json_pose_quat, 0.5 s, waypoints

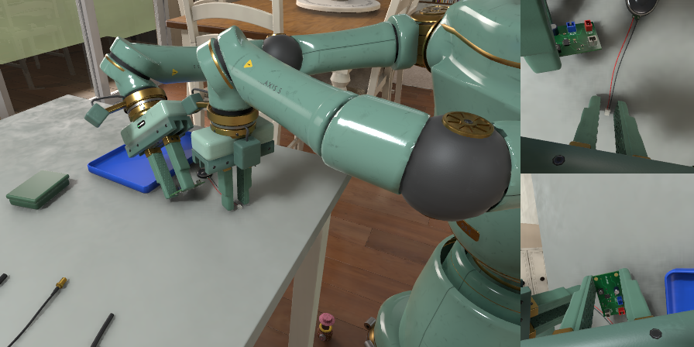R 685 -68 28, -23 64 -73, 64 -46 -61, 29. L 602 -34 15, -1 0 -100, -94 -35 1, 18. Camera 702 463 371, -23 -82 -52, -97 26 2
{"right": {"position": [0.685, -0.068, 0.028], "rotation": [0.365, -0.856, -0.367, -0.021], "gripper": 0.029}, "left": {"position": [0.602, -0.034, 0.015], "rotation": [0.004, 0.821, -0.571, -0.003], "gripper": 0.018}}

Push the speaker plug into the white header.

{"right": {"gripper": 0.000}, "left": {"position": [0.601, -0.036, 0.008]}}
